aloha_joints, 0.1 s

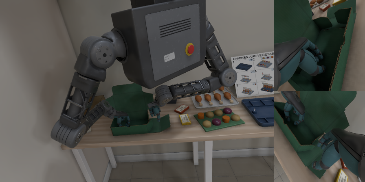R joints -19 24 -73 125 -50 -93 83, 152 -22 105, 2 0 -100, 97 -22 2, 51, tips 15 14 124, 23 80 125, 6 80 125, -10 40 66. L joints 5 39 -45 101 61 -53 -55, 335 112 16, -1 1 -100, -9 100 1, 20, tips 18 -28 124, 23 -63 124, 6 -63 124, -10 -42 58. Torso joints 627. Base. Camera -523 441 680, 79 -44 -42, -55 -82 -18
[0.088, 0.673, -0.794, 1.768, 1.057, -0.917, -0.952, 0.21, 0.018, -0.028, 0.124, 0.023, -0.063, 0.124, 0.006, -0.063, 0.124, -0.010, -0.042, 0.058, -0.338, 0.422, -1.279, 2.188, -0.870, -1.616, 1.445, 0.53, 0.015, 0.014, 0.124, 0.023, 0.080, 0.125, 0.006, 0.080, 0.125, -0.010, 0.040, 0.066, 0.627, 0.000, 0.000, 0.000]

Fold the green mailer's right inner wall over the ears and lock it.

[0.080, 0.665, -0.800, 1.740, 1.069, -0.893, -0.986, 0.18, 0.015, -0.032, 0.124, 0.023, -0.064, 0.125, 0.006, -0.064, 0.124, -0.010, -0.042, 0.059, -0.352, 0.371, -1.254, 2.106, -0.873, -1.622, 1.500, 0.54, 0.015, 0.013, 0.124, 0.024, 0.080, 0.125, 0.006, 0.081, 0.125, -0.009, 0.040, 0.066, 0.626, 0.000, 0.000, 0.000]
